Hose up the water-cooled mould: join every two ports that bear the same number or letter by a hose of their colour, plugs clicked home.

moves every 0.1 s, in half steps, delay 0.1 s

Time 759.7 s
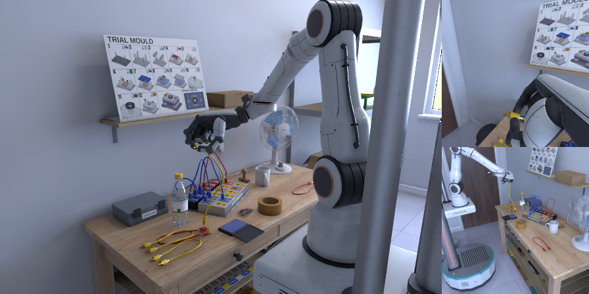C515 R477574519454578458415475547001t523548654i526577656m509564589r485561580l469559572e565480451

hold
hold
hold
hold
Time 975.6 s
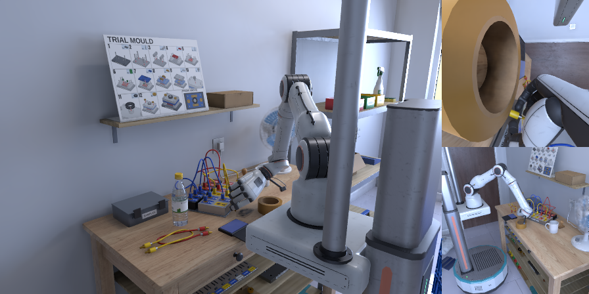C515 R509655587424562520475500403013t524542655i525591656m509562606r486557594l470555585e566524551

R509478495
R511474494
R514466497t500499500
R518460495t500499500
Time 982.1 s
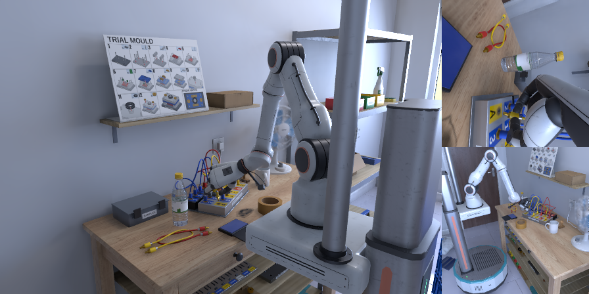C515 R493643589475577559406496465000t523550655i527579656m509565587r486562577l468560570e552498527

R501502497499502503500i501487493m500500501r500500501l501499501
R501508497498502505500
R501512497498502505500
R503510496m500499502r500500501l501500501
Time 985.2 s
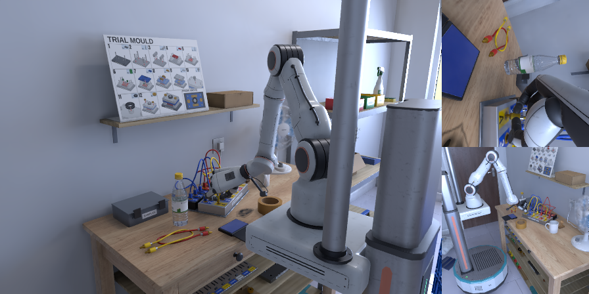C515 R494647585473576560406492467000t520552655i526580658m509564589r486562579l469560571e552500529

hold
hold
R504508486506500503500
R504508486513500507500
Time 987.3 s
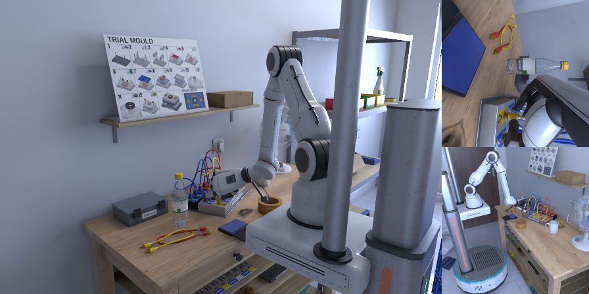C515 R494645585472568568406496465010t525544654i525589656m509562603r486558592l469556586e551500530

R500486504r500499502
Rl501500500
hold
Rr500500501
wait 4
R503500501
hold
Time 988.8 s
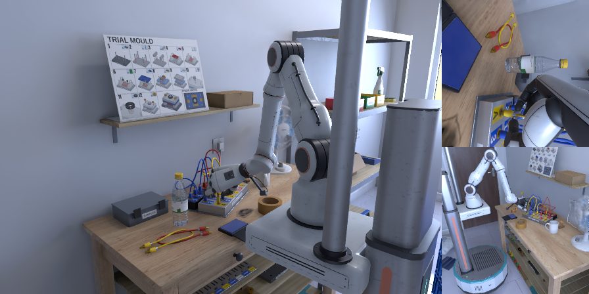C515 R494643586475569568406500465008t525545654i525588657m508561605r486557594l470556585e551497526

R498498501t500502500i500495500
Ri500495500
Rt500502501i501495500
Rt500503501i501495500
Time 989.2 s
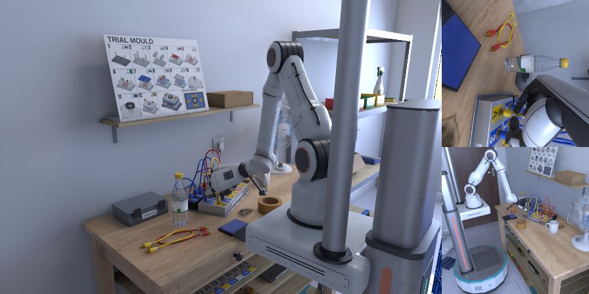C515 R494643587475569568406500465001t525550654i526582657m508561605r486557594l470556585e551497526

Rt500504500i500498499
Rt500500499i500500499
Rt501511494i502488493m500500498r500501498l500500498
R502500499t502521488i504478487m501500495r500500496l501500496
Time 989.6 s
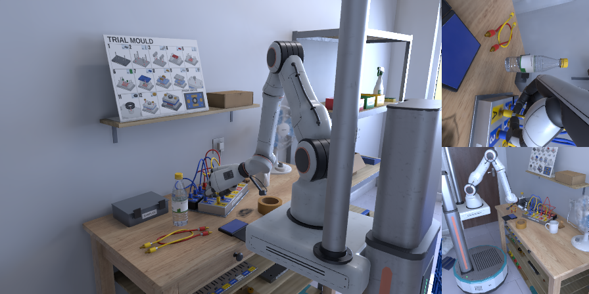C515 R494643587475569568406500465000t525552655i526580657m508561605r486557594l470556585e551497526

R502502499499500498500t503520490r500500496
Rt502515493i503485492m500500495r500500496l501501496
Rt503516492i503484491m500500495r500500496l501501496
Rt502519490i501480489r500501496
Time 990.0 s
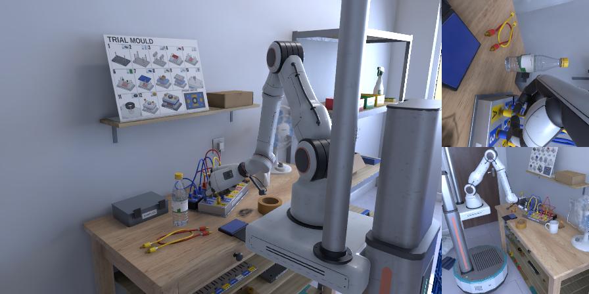C515 R493643587475569568406500465000t525554654i529578656m509562600r486557589l470556580e551497526

Rt503522488i501478486m500500496r500501496l500501497
Rt505524486i505476484m500500496r499501496l500501497
R503504496t505526485i505475483m500500496r499501496l500501497
Rt506528483i506472481m500501496r499501497l500501497
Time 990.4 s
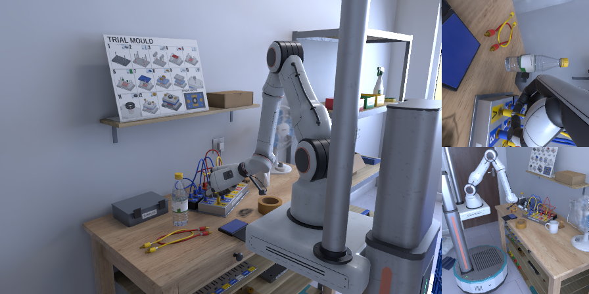C515 R493643587475569568406500465000t523555653i527577656m509562594r486558584l470558576e551497526

Rr500502498
Rm500502498r500502498l500501498
hold
R503504496r499502498
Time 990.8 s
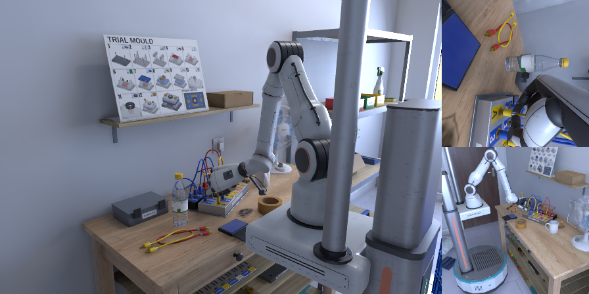C515 R493643587475569568406500465000t523555653i526576655m509563589r486560580l469559573e551497526

R504506495
R508514493
R511522491
R513528491
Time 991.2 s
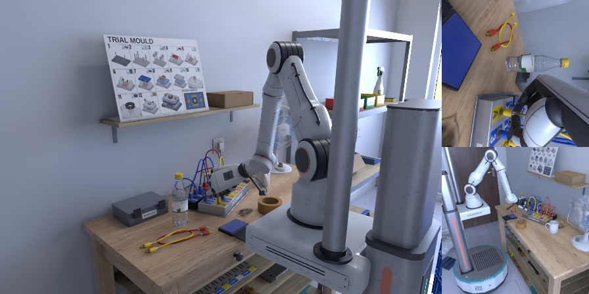C515 R494643587475569568406500465000t524555653i526577655m509564589r485561579l469559572e551498526

R513534491
R511528491t505527484i506473482
hold
hold
R509520491
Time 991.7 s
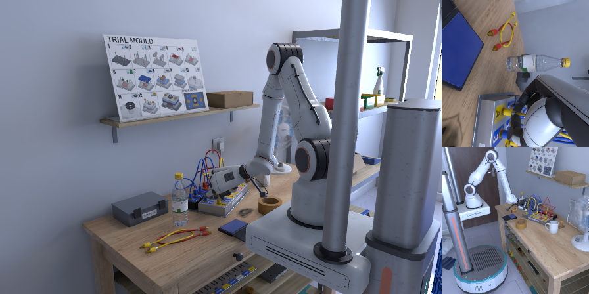C515 R494645587474569568406499465000t524556652i526577655m509564589r485561579l469559572e551499528

R506512494
R504504495
R503498496
R503494496
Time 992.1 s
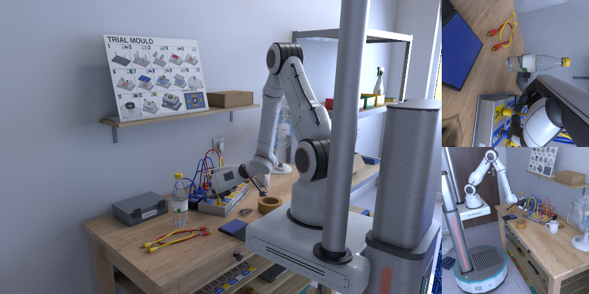C515 R494644587475570567406500466000t524556653i526577655m509564589r485561579l469559572e551498527

R503492496
Ri506472481
Rt505528483
hold
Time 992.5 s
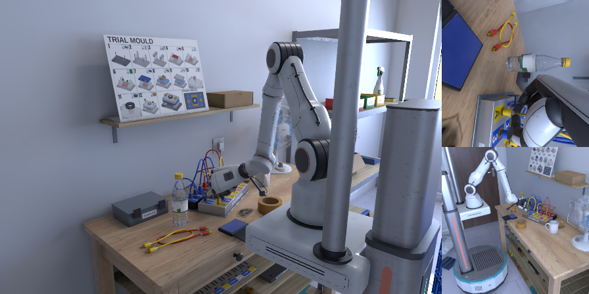C515 R494644587475570568406500466000t524556653i527577656m509564589r485561579l469559572e551498527

hold
Rt504524486i505476484m500500501r500500501l500500501
Rt502506496i501494495m500500503r500499502l500500504
Rt500484504i498517501m500500508r500497507l501497509
Rt499477503i496525502m500498509r500496512l502496510
Rt498474504i496527503m500499507r500498512l501498507
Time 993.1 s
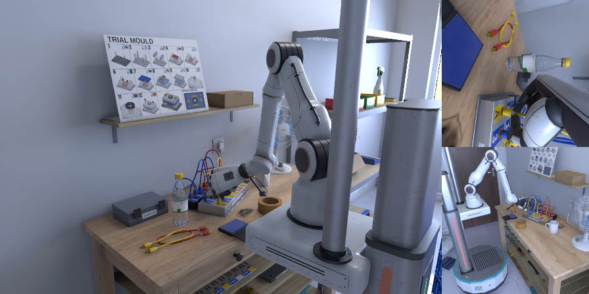C515 R494644587475569568406500466000t525553653i526580655m509564593r486560583l469558576e551498527

Rt499487501i498512502m499500508r500499509l501499504
Rt500497500i500502500m499500507r500500506
hold
hold
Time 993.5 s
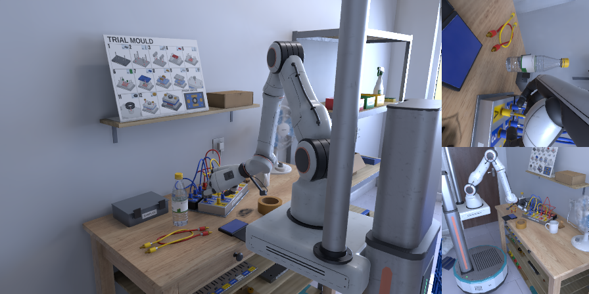C515 R494643587475570568406500465032t523530657i523604658m508562604r486557596l470555584e551497526

Ri500499500
Rm501500500r500500499
hold
R501496497r500500498
R503488494
R505478488r500500498
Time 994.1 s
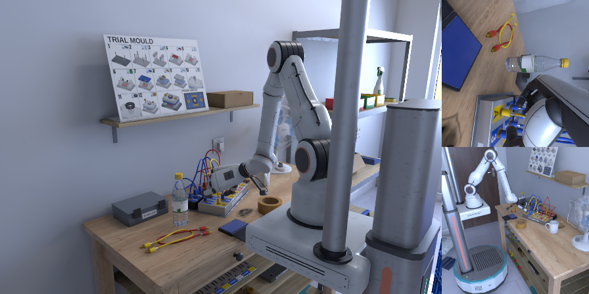C515 R494643587475570567406500465030t523531657i523602658m509562605r486557596l470555585e551497526

R506470485
R508462482
R510450476
R511436471496500500500
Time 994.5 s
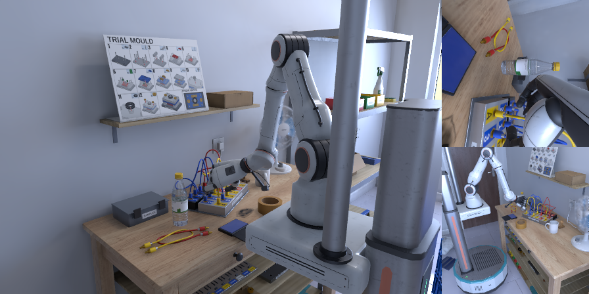C515 R496636583475570567406500465030t523531657i523602658m509562605r486557594l470555585e554492520

R512428468492500498500
R511426471488500495500
R509432475485500494500
R508440477486502496500
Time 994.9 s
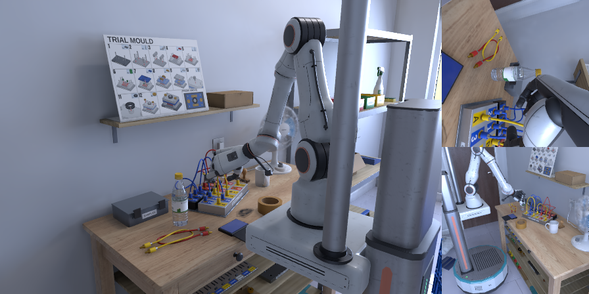C515 R498621576477574563406500465030t523531657i523602658m509562605r486557594l470555584e560483502

R507442480488502495500
R507440480489500497500
R509438479491500496500
R510436476492500498500
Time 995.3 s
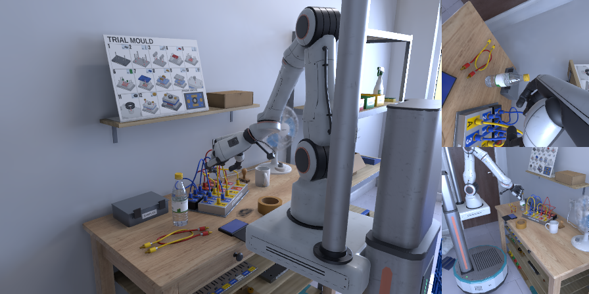C515 R500608571479580556406500465030t523531657i523602658m509562605r486557594l470555584e565479486

R509432475495500498500
R507446480495500498500
R502474492
hold
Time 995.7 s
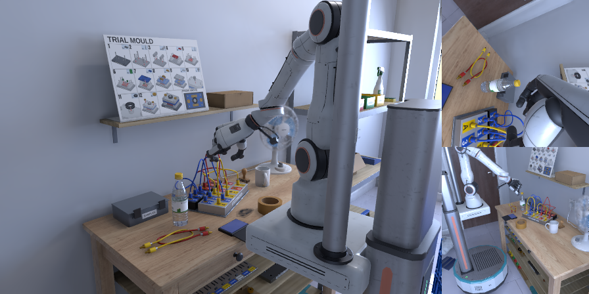C515 R502596566480582553406500465030t523531657i523602658m509562605r486557594l470555584e571478471

hold
hold
hold
R478504476490498508500t500503498i500497498
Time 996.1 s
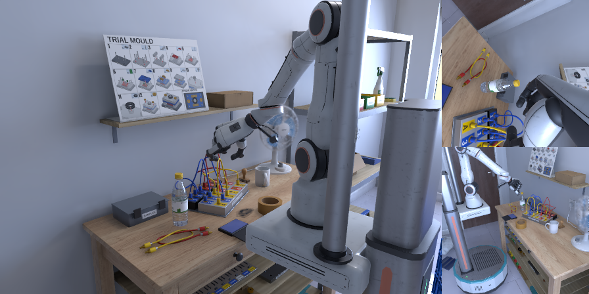C515 R502596566481583553406500466030t523531657i523602658m509562605r486557594l470555584e571478471

R454510450480494513500t501508498i501492499
R440510437475494516500t500501500i500499500
R434504438475496516500t501507497i501494497m500500498r500501498l500501498
R420500450475504516500t500502500i500497500m499500500r500500499l500501500
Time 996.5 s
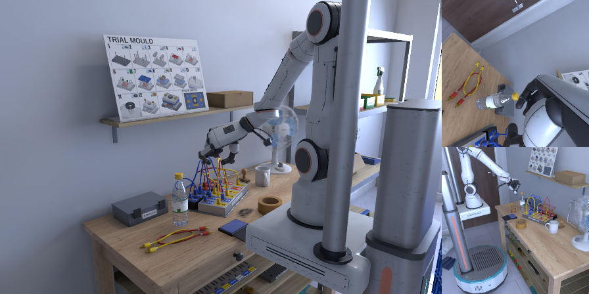C515 R491598555472587540408487464023t523535655i524598657m509562605r486557594l470555584e570478473

R409496468479512516500t501504500i501495500l500500501
R404496475481518515500t500502501i500497501r500500501
R405500472482520512500t500503500
R407506464479522512500t500503500i500498500l501500500
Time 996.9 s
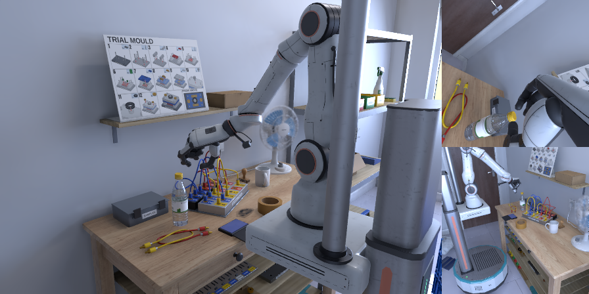C515 R471598547467590529406473477016t524540655i524593656m508562605r486557594l469555585e567478478

R414512456477522513500t501508497i502490496m500500498r500500498l501500498
R424522446475520512500t501500500i500499500m500500501r500500499l501500500
R432530439471520509500t501504498i501495498m500500499r500500499l500500499
R442534436472520506500t500497502i499504502m500500502r500500501l500500501
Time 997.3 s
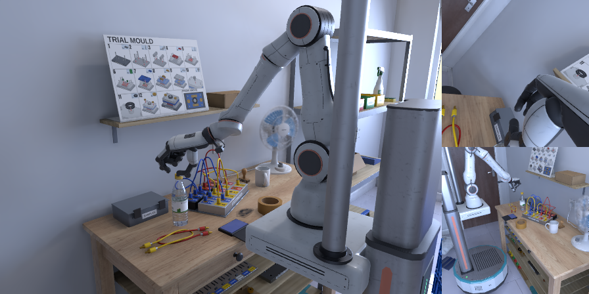C515 R451604535466593515406465501009t525544654i525588655m509562605r486557593l470555584e557479484

R450538434472520506500t499498501
R461542433472520506500t499497501
R469548435472520504500
R475552438473522501500
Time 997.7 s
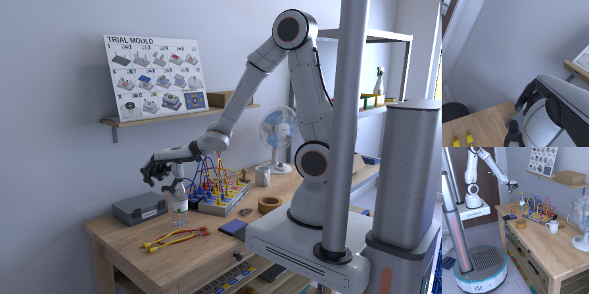C515 R442612521465594502409465521012t524542655i525591657m509561606r486557594l470555585e550481486

R482554442476522502500
R491556446478524501500
R499558453480524497500
R505560459482524496500
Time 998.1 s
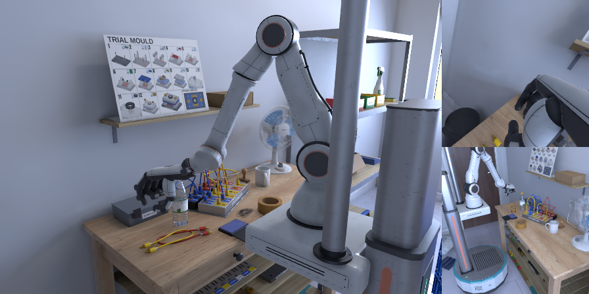C515 R438624509465593492414471542013t524542654i525591657m509561606r486557594l470555585e539484486

R509558467485526497500
R514556483489528497500
R520556498496528497500
R522552511501528497500
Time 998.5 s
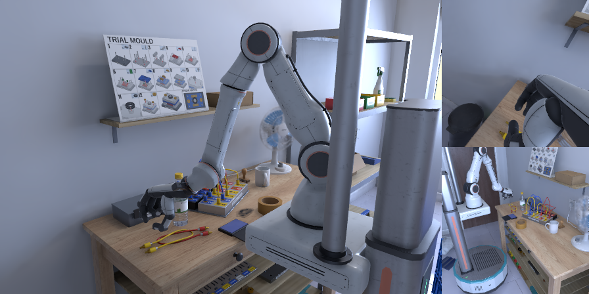C515 R440637503465593489424479561013t524542654i525591657m509561606r486557594l470555585e528489485

R524548519503528496500
R523538517503524496500
R518526513503518496500
R510512506
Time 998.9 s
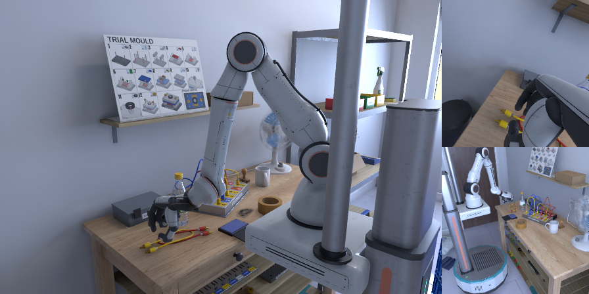C515 R445647507466594497436480574013t524542654i525591657m509561606r486557594l470555585e518495483

R504502503502502499500
hold
hold
hold
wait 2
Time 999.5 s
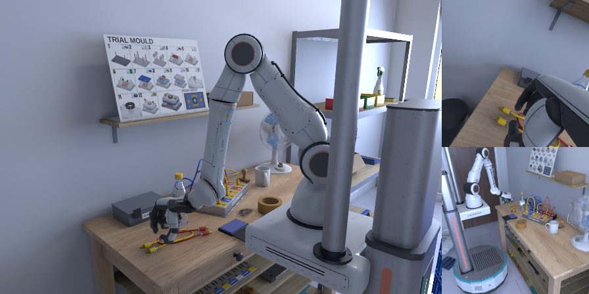C515 R445648507467594498438480576013t524542654i525591657m509561606r486557594l470555585e517496482

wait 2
R492514498502502499500
R481532494503502496500
R480540493504502495500
R486536496504502498500
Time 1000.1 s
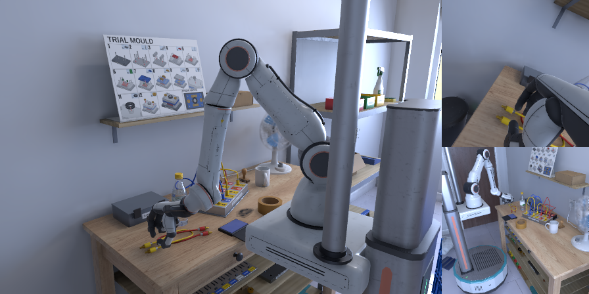C515 R442653507469595500438480576013t524542654i525591657m509561606r486557594l470555585e513499482

R492532498502502499500
R496526500
R497518499
R499512498
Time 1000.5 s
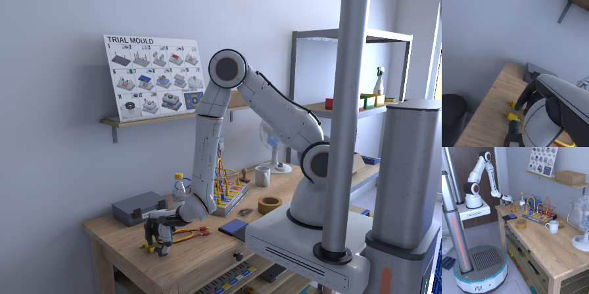C515 R440660506470595501439480576013t524542654i525591657m509561606r486557594l470555585e506505481

R504508495500498500500
R508504493499496498500
R511504491495492496500
R511504491493492495500t500497502
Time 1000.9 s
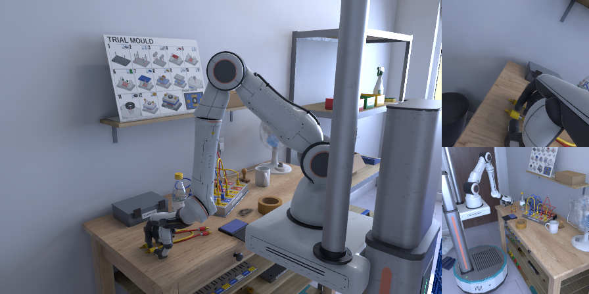C515 R441661505471596500437481575010t524545653i525591657m509561606r486557594l470555585e504507481

R509504495495494496500
Rt500496503
Rt500495503
Rt499494503
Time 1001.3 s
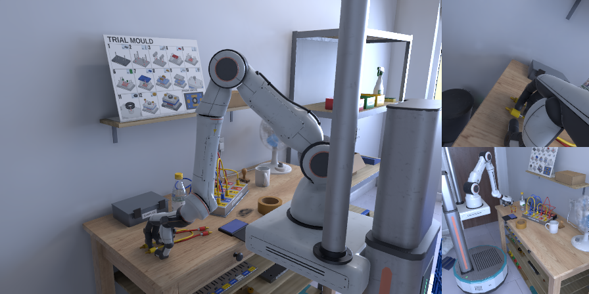C515 R441662504473596497434484573010t525545654i525591657m509561606r486557594l470555585e506505482

Rt499498502
R502504504t500503501
R499502507
R498502508t499503501
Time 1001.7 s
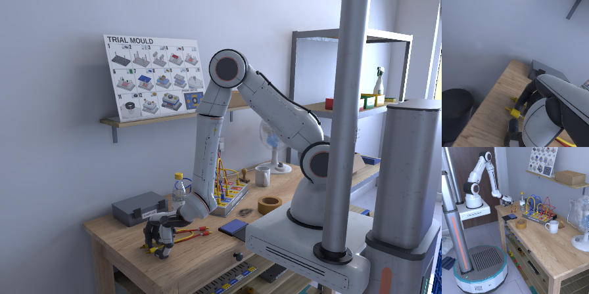C515 R441662504473596496434485573009t525546654i525591657m509561606r486557594l470555585e506505483

Rt499502501
Rt499502500
hold
Rt500502500
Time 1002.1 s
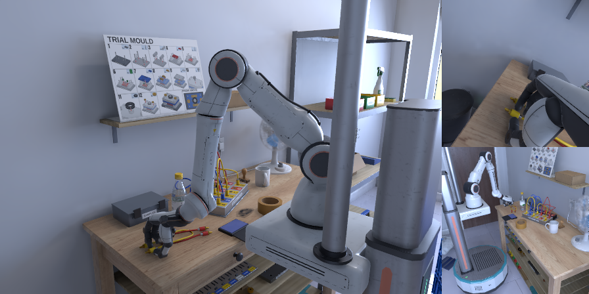C515 R441662505473596497434484573006t525549654i525591657m509561606r486557594l470555585e506505483

hold
hold
Rt500502500
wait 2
Rt500502500
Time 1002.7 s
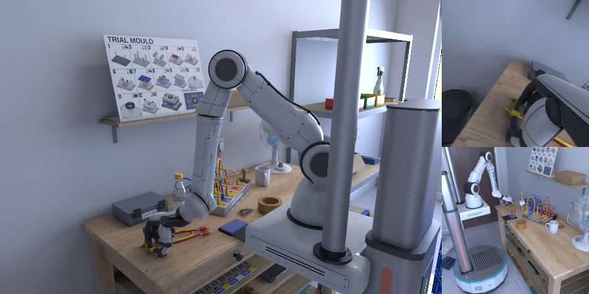C515 R441662505473596497434484573003t525552654i525591657m509561606r486557594l470555585e506506483

R503500501
R503494501
R503484501t500502500
R503474501
R503468501
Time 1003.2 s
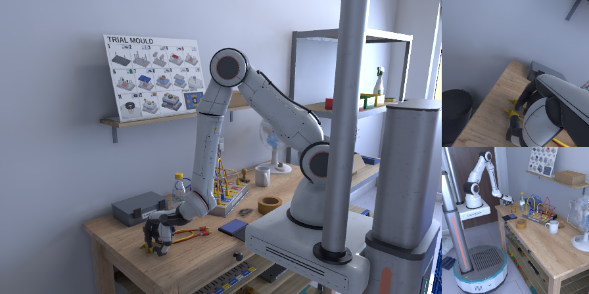C515 R441659505473596497434484573000t525555654i525591657m509561606r486557594l470555585e508503483

R503476501t500502500
hold
Rt499502500
R502498499498500501500
Rt500502500
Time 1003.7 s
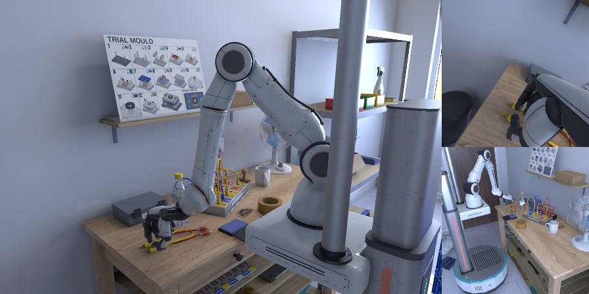C515 R441656505473596497434484573000t525556654i525591657m509561606r486557594l470555585e510501482

R503498501t500502500
Rt500502500
Rt500498499i500498499m500500499
Rt501502498i501494498m500500497r500500498l501500498
Rt501505497i501491497m500499495r500500496l501501496
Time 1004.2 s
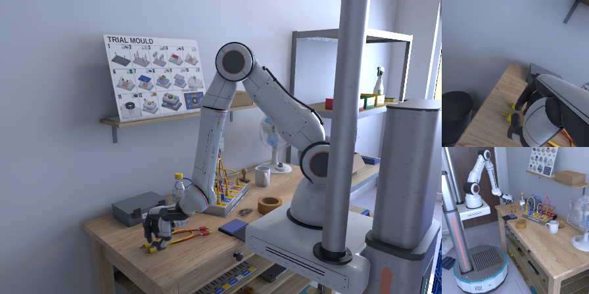C515 R441656505473596496434485573000t524558654i525591656m509561606r486557594l470555585e511501483

Rt500500501i500498501m500500501r500500501l500500501
Rt499500502i500497502m500501503r500500502
Ri500497502
Ri500495500
